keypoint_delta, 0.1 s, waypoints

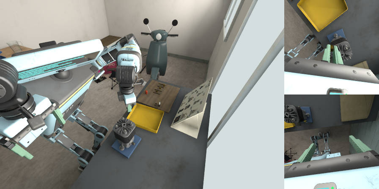R -291 359 204, 0 100 0, -33 0 -95, 110. L -66 498 442, -1 100 0, 34 1 -94, 10. Base. Camera 1484, 0 67 74, 100 0 0

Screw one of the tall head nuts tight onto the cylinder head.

R500500500500499500500499500 L472494459497500507505501488 B500500500
